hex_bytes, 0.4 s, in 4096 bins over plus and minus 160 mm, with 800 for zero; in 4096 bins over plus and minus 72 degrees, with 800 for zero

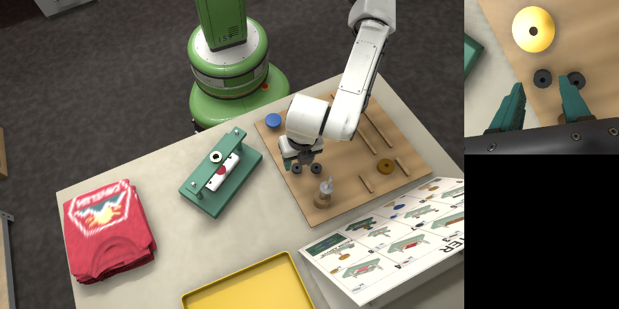R 91 800 374, 0 100 1, 97 0 22, 47. Base. Camera 1660, -9 89 45, 99 10 0

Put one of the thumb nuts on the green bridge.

80280C811800800800993800800800
